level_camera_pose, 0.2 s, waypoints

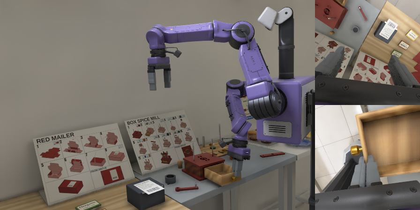R 320 515 1239, -16 98 -9, -46 1 89, 5. L 6 102 1227, 0 100 0, -60 0 -80, 94. Base. Camera 568, -1 15 99, 100 7 0
R580629560484598491454501589005 L502526557500600500440500420094 B500500500

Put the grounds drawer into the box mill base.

R580629561484598491454500589000
